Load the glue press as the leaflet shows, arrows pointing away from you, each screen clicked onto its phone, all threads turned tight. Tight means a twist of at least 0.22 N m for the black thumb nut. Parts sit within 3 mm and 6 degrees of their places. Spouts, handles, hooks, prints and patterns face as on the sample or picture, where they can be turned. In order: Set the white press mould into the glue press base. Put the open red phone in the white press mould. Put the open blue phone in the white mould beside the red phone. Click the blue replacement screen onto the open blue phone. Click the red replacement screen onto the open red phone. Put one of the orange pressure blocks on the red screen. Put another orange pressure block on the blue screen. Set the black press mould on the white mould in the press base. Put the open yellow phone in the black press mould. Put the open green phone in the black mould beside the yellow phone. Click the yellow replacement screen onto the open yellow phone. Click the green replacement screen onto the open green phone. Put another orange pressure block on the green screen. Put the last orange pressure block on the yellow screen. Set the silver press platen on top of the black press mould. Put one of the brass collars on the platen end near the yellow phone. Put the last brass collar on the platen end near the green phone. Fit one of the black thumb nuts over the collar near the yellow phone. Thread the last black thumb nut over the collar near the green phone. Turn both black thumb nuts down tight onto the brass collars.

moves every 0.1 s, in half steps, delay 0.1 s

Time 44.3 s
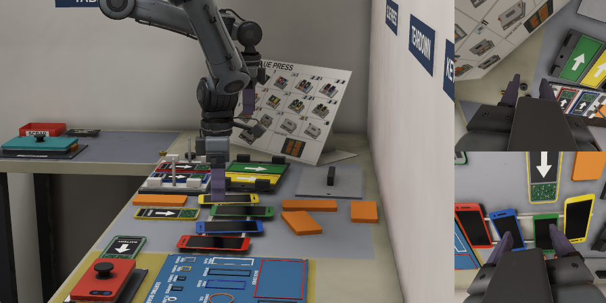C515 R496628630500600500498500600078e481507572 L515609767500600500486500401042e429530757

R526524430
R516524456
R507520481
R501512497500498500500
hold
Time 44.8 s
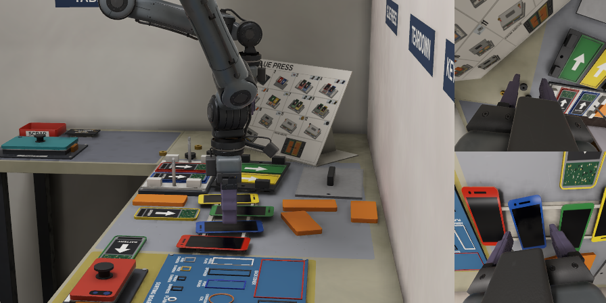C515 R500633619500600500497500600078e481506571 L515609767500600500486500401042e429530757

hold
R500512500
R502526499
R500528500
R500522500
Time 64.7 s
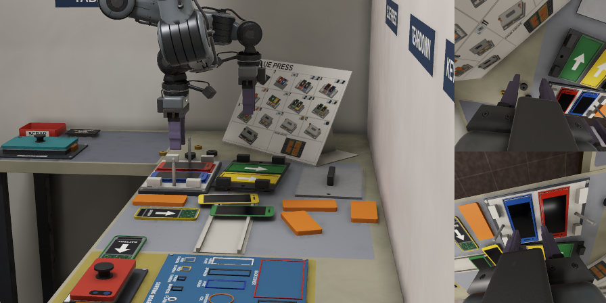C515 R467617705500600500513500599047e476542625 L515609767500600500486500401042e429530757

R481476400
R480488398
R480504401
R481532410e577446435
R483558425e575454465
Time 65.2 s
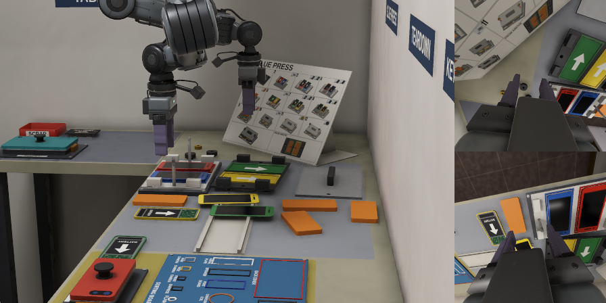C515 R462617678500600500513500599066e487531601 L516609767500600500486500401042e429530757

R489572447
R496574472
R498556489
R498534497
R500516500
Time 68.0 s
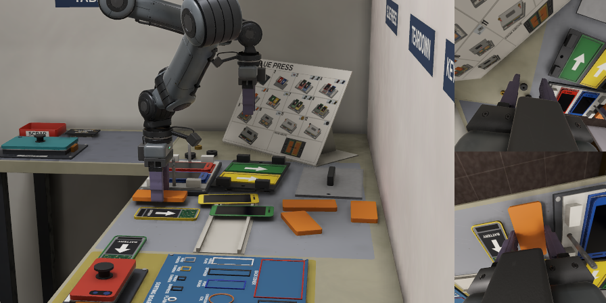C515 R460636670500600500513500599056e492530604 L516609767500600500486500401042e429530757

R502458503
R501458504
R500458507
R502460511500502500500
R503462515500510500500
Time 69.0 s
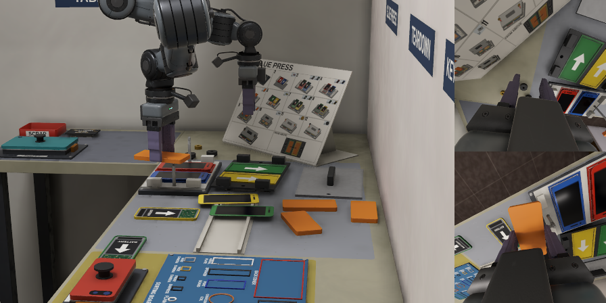C515 R462616678500600500549500587056e475532596 L516609767500600500486500401042e429530757

R508484538500572500500
R508488540499572498500
R509492542499572498500
R509496542502572499500
R509502542502572499500
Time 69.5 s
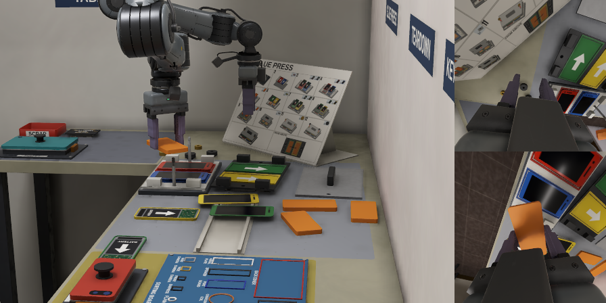C515 R464613689500600500594500535056e461536603 L515609767500600500486500401042e429530757

R511504541500572500500
R509506542500572500500
R508508540500572500500
R508508540500572500500
R508510540500572500500
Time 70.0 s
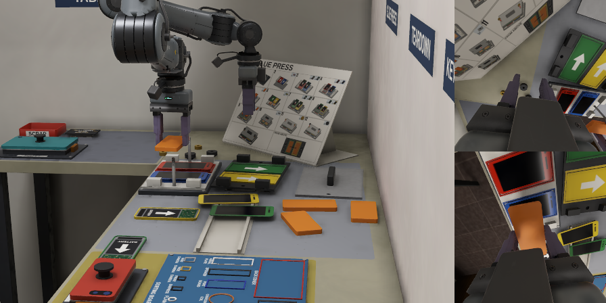C515 R467615701499600500594500466056e457541613 L516609767500600500486500401042e429530757

R508512540499572498500
R508512540501572497500
R509512539502572499500
R507512539500572500500
R507514539500572500500
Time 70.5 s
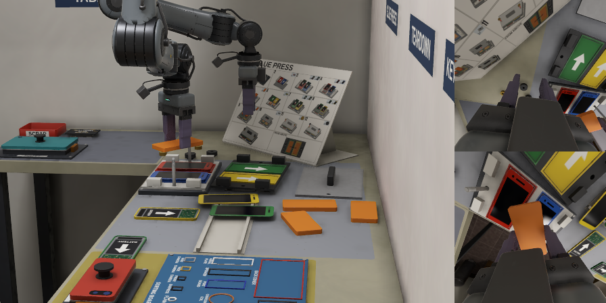C515 R469619713500600500543500410056e456544626 L515609767500600500486500401042e429530757

R507514539500570500500
R508516538500564500500
R508518538502556499500
R507520536502544499500
R505524533500530500500
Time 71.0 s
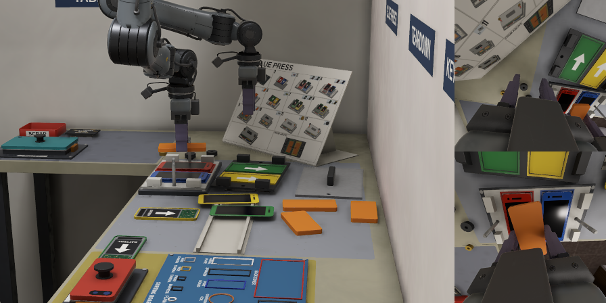C515 R471624722500600500494500400056e451545640 L516609767500600500486500401042e429530757

R506528527500514500500
R506530523500504500500
R503528512
R501522504
R497512499
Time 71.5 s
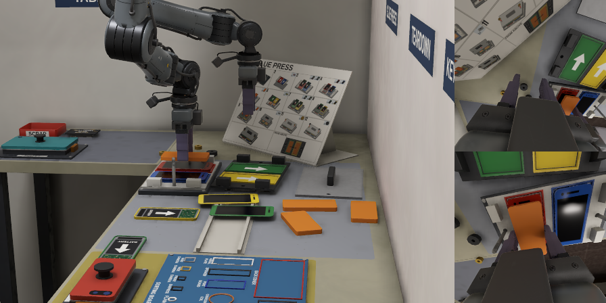C515 R472631727500600500487500401056e449544648 L516609767500600500486500401042e429530757

hold
hold
hold
R503506501
R503514501500502500500
R501514502
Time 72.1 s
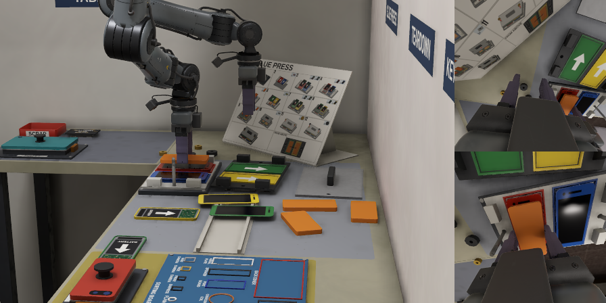C515 R472633727500600500487500401056e449544649 L516609767500600500486500401042e429530757

R500512500500500500510
R500506500500500500508
hold
hold
hold
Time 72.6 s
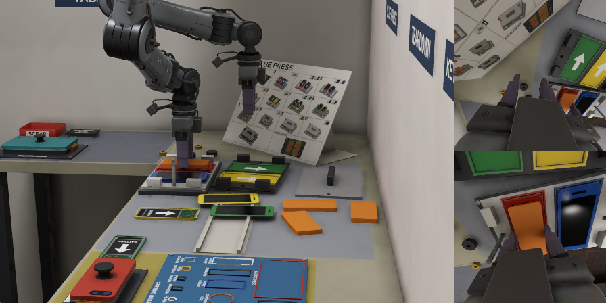C515 R472635727500600500486500401061e448544650 L516609767500600500486500401042e429530757

hold
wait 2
R503486498
R509472492
R530464473
R548460453500498500500
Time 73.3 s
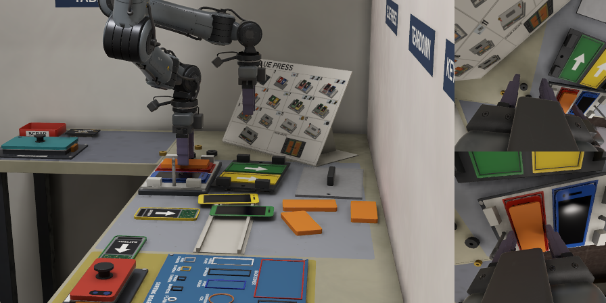C515 R474631726500600500486500401064e450544645 L515609767500600500486500401042e429530757

R564468438
R573480432500498500503
R576488430
R576492430499496498500
R575498428
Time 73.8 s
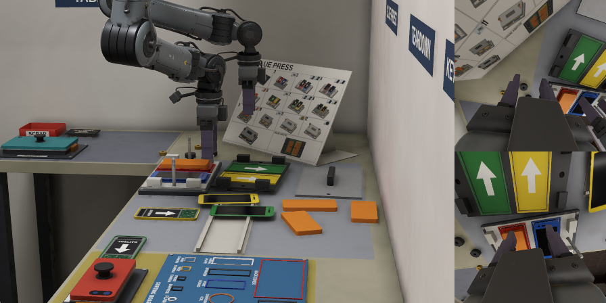C515 R493624708500600500488500401065e449544633 L516609767500600500486500401042e429530757

R577502427500496500500
R577504427
R576504430500498500500
R576504430500498500500
R576506430499496498500
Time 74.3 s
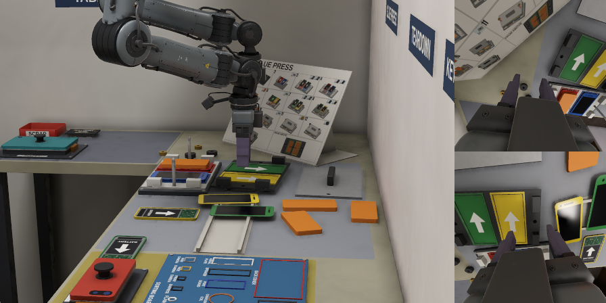C515 R514624688500600500491500400067e447544633 L515609767500600500486500401042e429530757

R575508428499496498500
R578508429
R576512430500498500500
R574514431500496500500
R568518436
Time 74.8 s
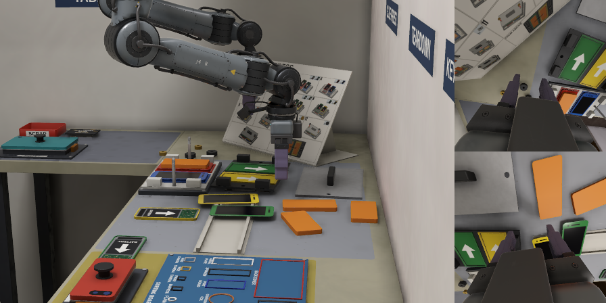C515 R535627668500600500495500400067e455545638 L516609767500600500486500401042e429530757

R560522446
R536524467
R514522486
R502514496
hold
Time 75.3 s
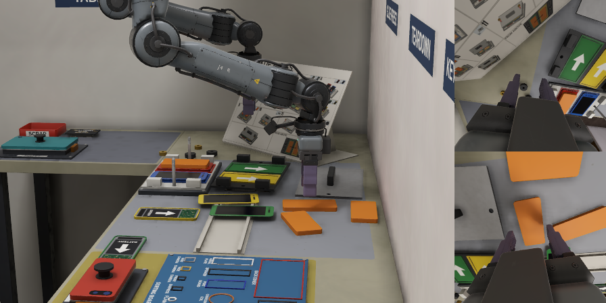C515 R545633658500600500495500400067e463545639 L515609767500600500486500401042e429530757

hold
hold
R500508500
R502516499
R503528498
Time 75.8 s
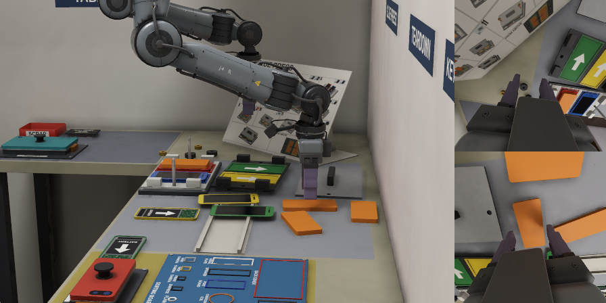C515 R546636658500600500495500400067e464545639 L516609767500600500486500401042e429530757

R503534498
R502528499
R500518500
R500508500
hold
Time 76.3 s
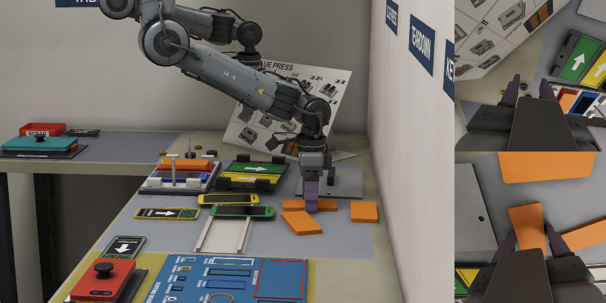C515 R546641657500600500495500400067e467545639 L516609767500600500486500401042e429530757

hold
R500500500500502500479
hold
hold
hold
hold
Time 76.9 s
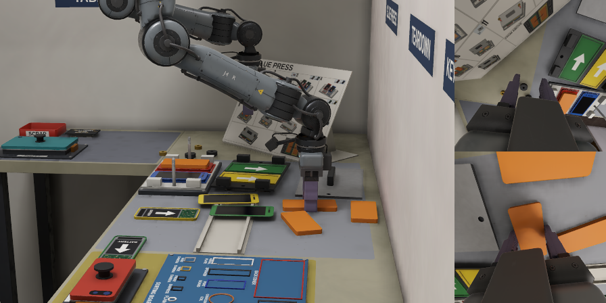C515 R546641657500600500494500400056e467545639 L516609767500600500486500401042e429530757

hold
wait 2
R500484500
R495466503
R476450514
R453438527
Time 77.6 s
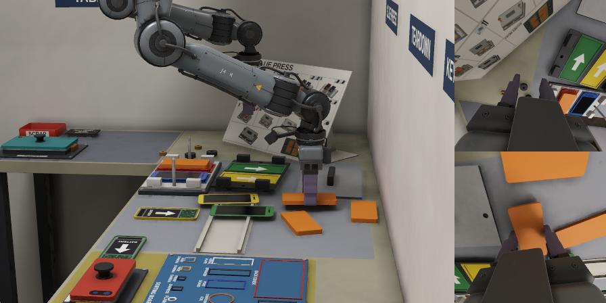C515 R544635659500600500494500400056e462545639 L516609767500600500486500401042e429530757

R433440540
R423450547498502501500
R415460552498504501500
R410466553500504500500
R410472553
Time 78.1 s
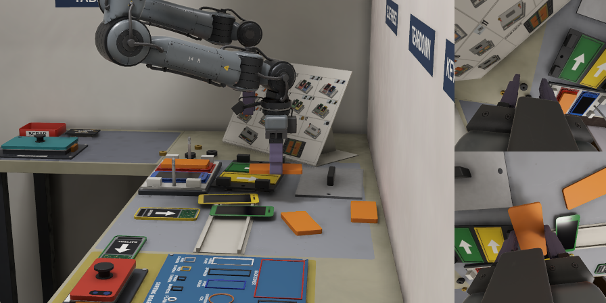C515 R522621672500600499492499400056e444543632 L516609767500600500486500401042e429530757

R411476554501502502500
R411478554501504502500
R410480555500504500500
R410484555500504500500
R410490555
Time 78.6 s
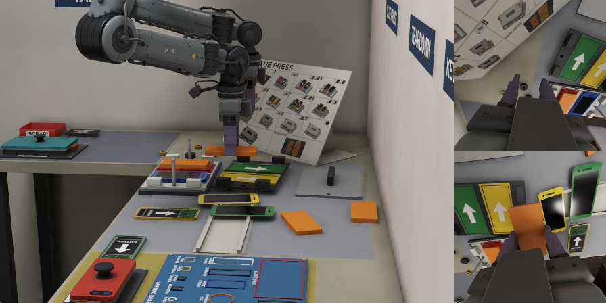C515 R497615687501600499489499401056e442540619 L516609767500600500486500401042e429530757

R408498557501502502500
R407508555501502502500
R412526552500502500500
R421544548500502500500e512508526
R446558534e489506531
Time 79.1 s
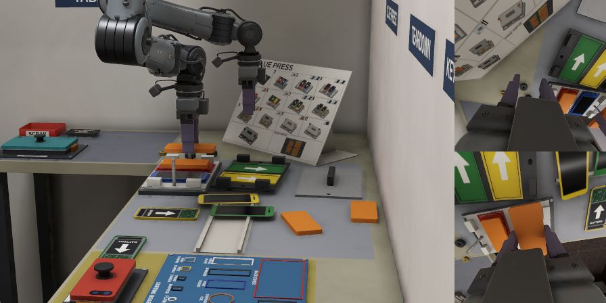C515 R473621702501600499486499401056e450542620 L516609767500600500486500401042e429530757

R469564518
R484550508
R495530503
R502512499
R502502499
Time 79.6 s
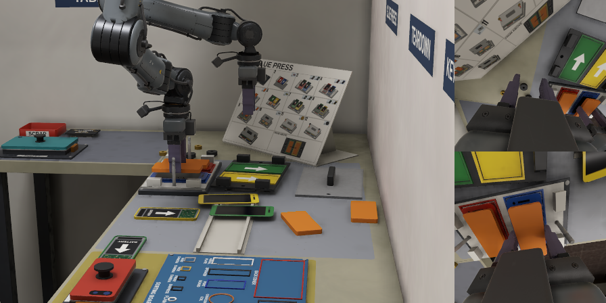C515 R469632704500600500486500401056e446542625 L516609767500600500486500401042e429530757

hold
hold
R503506501
R504514499
R503514501
R501512502500500500510
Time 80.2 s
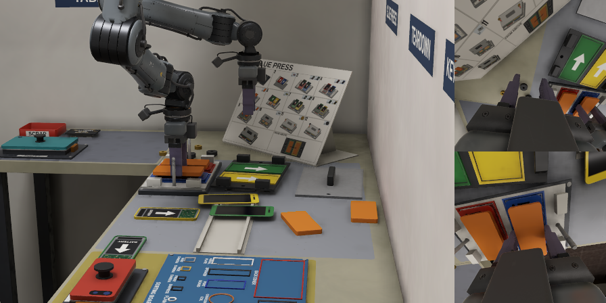C515 R469634704500600500487500401056e446543626 L516609767500600500486500401042e429530757

R500508500500500500508
hold
hold
R500500500
hold
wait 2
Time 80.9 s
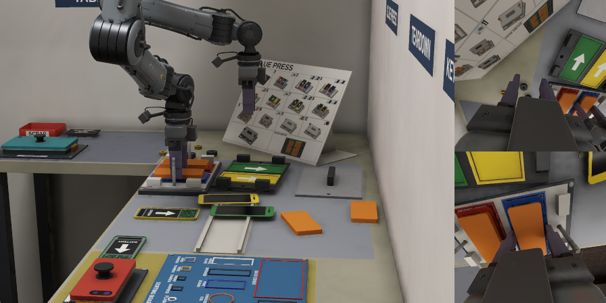C515 R470635704500600500487500401064e445543627 L516609767500600500486500401042e429530757

R500484500 L499504491
R500464500 L496512479500502500500
R502438499 L491522461500506500500
R501414497 L488532443500510500500
R499406481 L486540432500512500500
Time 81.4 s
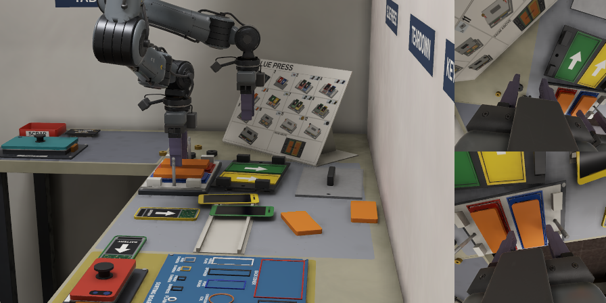C515 R470622704500600500487500401064e450542621 L514614758500600500482500402042e428530768

R498414461 L487546430500512500500
R496448428 L487550441500508500500
R493488403500500500514 L491550458497506499500
R491514393 L493538476
R492526395500498500500 L496524491500500500500
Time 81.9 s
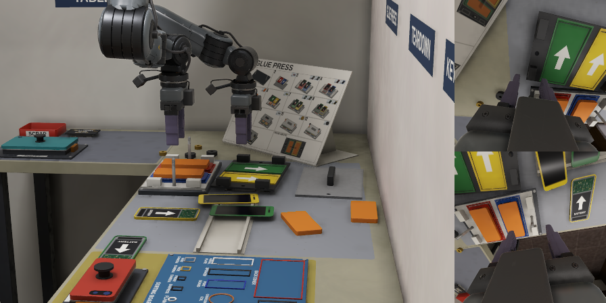C515 R468611684500600500486500401064e448534601 L511626745500600499475499403042e434533775

R494530398e407442444
R494534398e418440453 L501502502
R496540397500498500500e437444463
R497548401
R496558418
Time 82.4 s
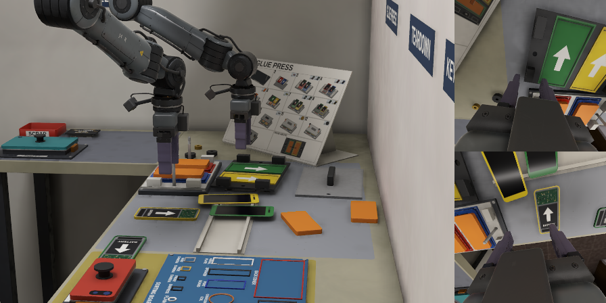C515 R466622656500600500489500401078e428519589 L511628745500600500475500403042e435533776

R497562442
R499550469
R501534490
R502516499
R500504500
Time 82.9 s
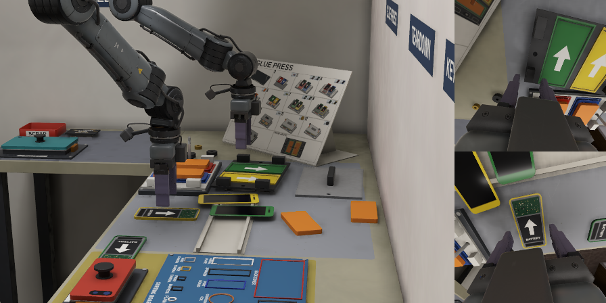C515 R466633647500600500488500401078e427520590 L511628745500600500475500403042e435533776

hold
R500500500
L500502500
L500510500
L499520498
L499532498
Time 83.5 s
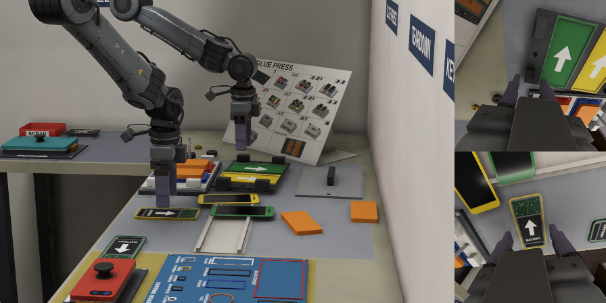C515 R466633647500600500488500401078e427520590 L511630745500600500475500403042e436534775

L502540499
L502534499
L500522500
hold
L500502500
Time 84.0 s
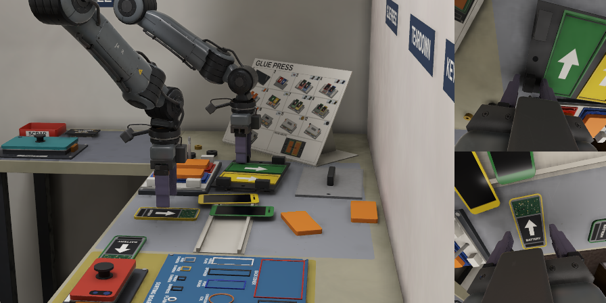C515 R466633647500600500488500401078e427520590 L511637744500600500475500403042e439535773

hold
L500502500500500500460
L500502500500500500460
L499502498500500500460
L500502500500500500460
hold
L498500501
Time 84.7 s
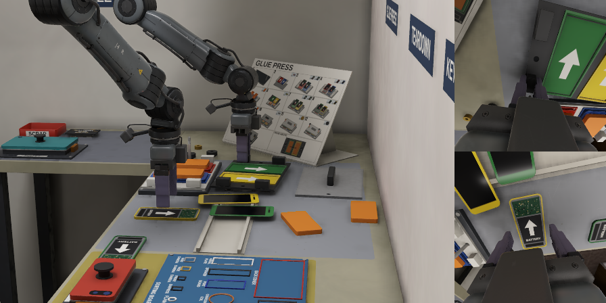C515 R466633647500600500488500401078e427520590 L511637744500600499475499403018e438535772

hold
hold
hold
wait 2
L501492502
L500478500
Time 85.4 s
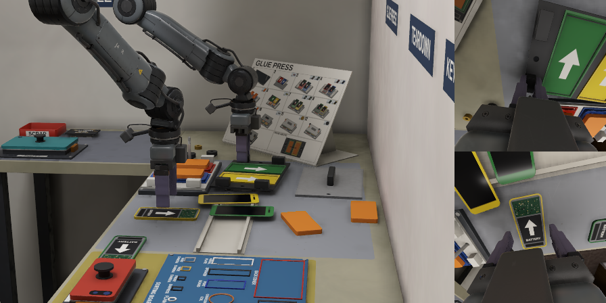C515 R466633647500600500488500401078e427520590 L511637744500600500475500403018e438535773

L496458501
L486438497
L463432498497498499500
L444432499497496499500
L424444498497494499500
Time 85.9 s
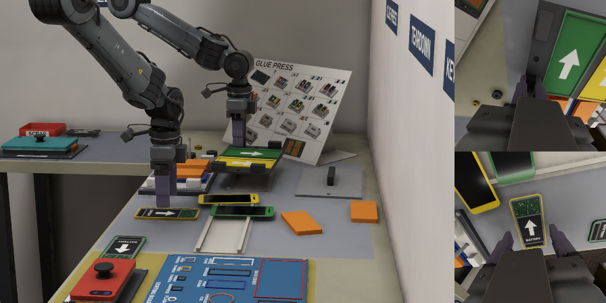C515 R466633647500600500488500401078e427520590 L505623745500600500477500403018e430528781

L412456498497494499500
L404468497498494501500
L403476495498494501500
L403482495497492499500e454442521
L403486495496492501500e451440509
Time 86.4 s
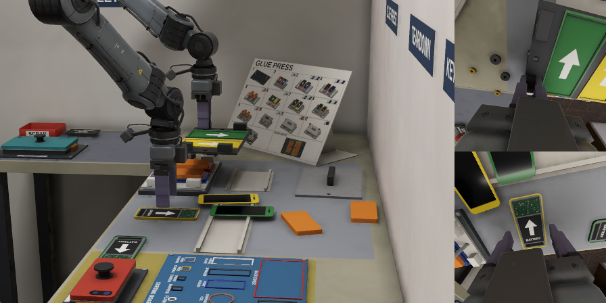C515 R466633647500600500488500401078e427520590 L477613745500600500484500401018e418513794

L416498496e469454516
L437510499497498499500e496474529
L465516497e506490523
L484516498
L498510497
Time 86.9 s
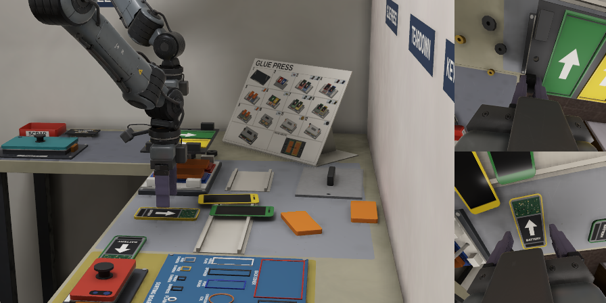C515 R466633647500600500488500401078e427520590 L462615745500600499487499401018e416508798

hold
hold
hold
L502498499496500498500
hold
L500496500497500499500
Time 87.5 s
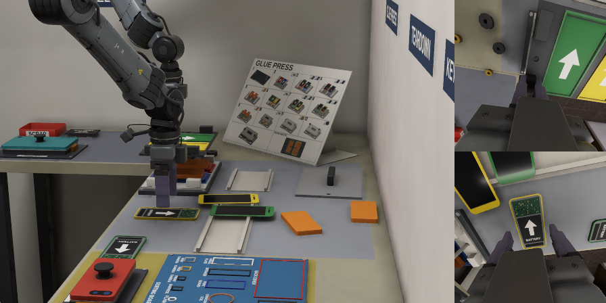C515 R466633647500600500488500401078e427520590 L462616744500600499487499401018e416507798

hold
L499498498
L500502500
L503506501
L503508501497498499500
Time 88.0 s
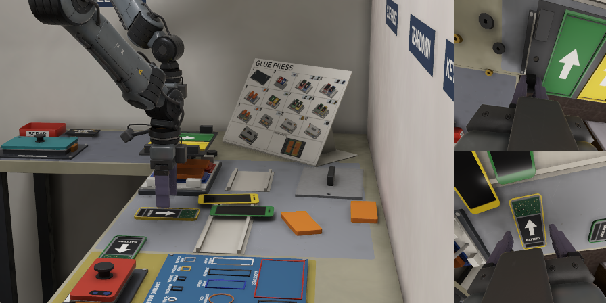C515 R466633647500600500488500401078e427520590 L462617745500600499487499401018e416508798

L500506500
L499506498
L501506497
L502506499
L502506499
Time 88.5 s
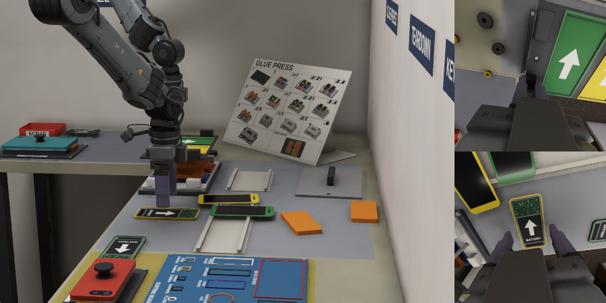C515 R466633647500600500488500401078e427520590 L462619745500600499488499401018e416509797

hold
hold
hold
L499510498
L499524498
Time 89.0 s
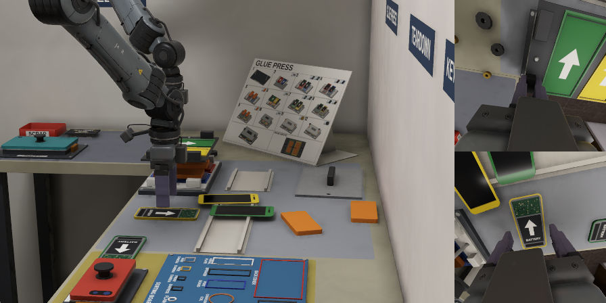C515 R466633647500600500488500401078e427520590 L462622745500600499487499401018e416509797

L502536499
L500544500
L499536498
L499520498
L502508499
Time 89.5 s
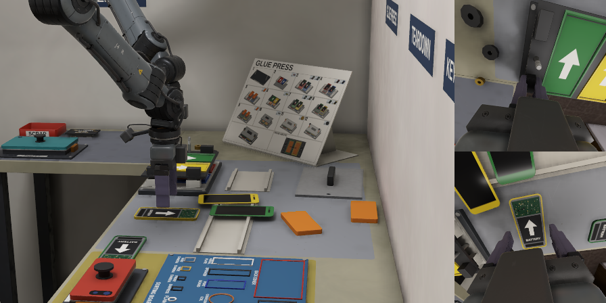C515 R466633647500600500488500401078e427520590 L462631745500600499488499401018e418514793

hold
hold
hold
L499502498500500500514
hold
hold
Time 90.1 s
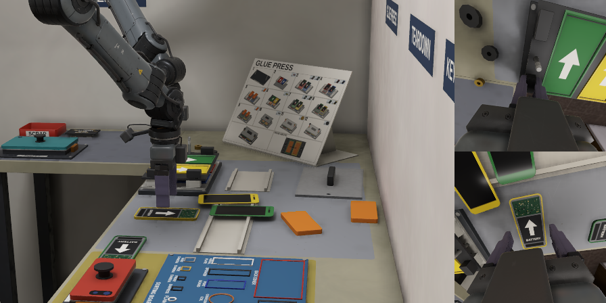C515 R466633647500600500488500401078e427520590 L463631745500600499487499401018e418514793

hold
hold
hold
hold
hold
R500508500 L500490500
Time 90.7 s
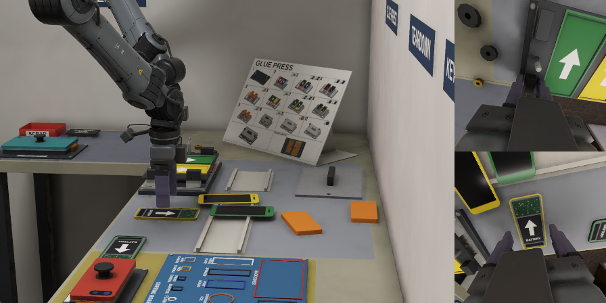C515 R466633647500600500488500401078e427520590 L462631745500600499487499401031e418514793

R502518499 L504476502503500501500
R503528501 L512450507
R502534499 L524428511
R501528502 L542424520
R500516500500500500479 L561430527500500500510
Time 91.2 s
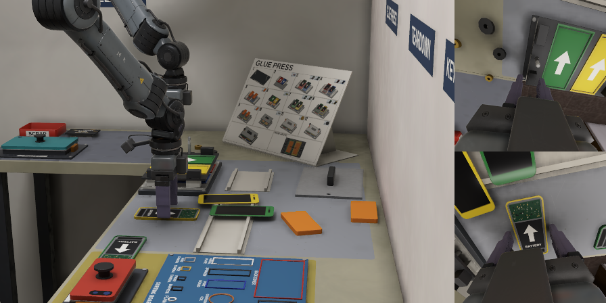C515 R466641647500600500488500401078e428523593 L468617747500600500487500401032e417509799

R500506500 L580446531
L588462535
R500500500 L595474538
L594484541500502500500
L594490541
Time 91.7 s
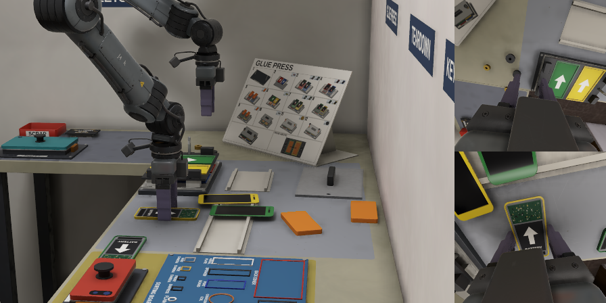C515 R466641647500600500488500401067e428524594 L492606757500600500487500401042e415514785

L594494541
L588500538
L580508533
L554516524
L529518514
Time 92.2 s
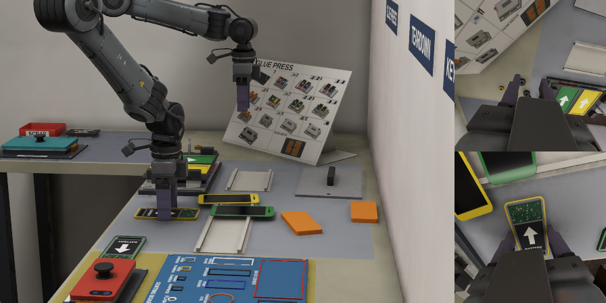C515 R466641647500600500488500401067e428524594 L514607766500600499486499401042e428530759

L510512508
hold
hold
hold
R500488500
